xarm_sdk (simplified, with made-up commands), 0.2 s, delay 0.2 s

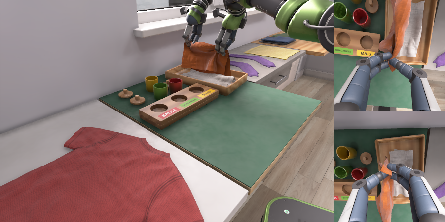R 689 -217 961, 23 -5 -97, -22 -98 0, 0, tips 0 -6 142, 12 3 143, -12 5 144. L 527 -146 961, 28 -7 -96, -26 -97 0, 0, tips 0 7 142, 12 -3 144, -12 -5 145. Base. Camera 322 671 1173, 42 -76 -50, -88 -47 -3
right.set_servo_cartesian([689.4, -216.9, 960.6, -179.9, -13.4, -12.5])
right.set_gripper_position(0)
right.move_thumb(0.0, -6.5, 141.7)
right.move_index(11.5, 3.5, 143.2)
right.move_middle(-11.5, 4.9, 144.4)
left.set_servo_cartesian([526.8, -146.1, 960.8, -179.7, -16.6, -14.9])
left.set_gripper_position(0)
left.move_thumb(0.0, 7.0, 142.1)
left.move_index(11.5, -3.2, 144.5)
left.move_middle(-11.5, -5.5, 144.5)
base.move(0.0, 0.0, 0.0)

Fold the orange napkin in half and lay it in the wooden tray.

right.set_servo_cartesian([690.7, -218.8, 961.5, -180.0, -13.7, -12.4])
right.move_thumb(0.0, 17.5, 125.8)
right.move_index(11.5, -14.3, 133.2)
right.move_middle(-11.5, -15.3, 132.5)
left.set_servo_cartesian([527.3, -147.0, 961.1, -179.8, -16.9, -14.9])
left.move_thumb(0.0, -17.7, 125.6)
left.move_index(11.5, 17.6, 132.4)
left.move_middle(-11.5, 16.1, 132.5)
base.move(0.1, -0.1, 0.0)
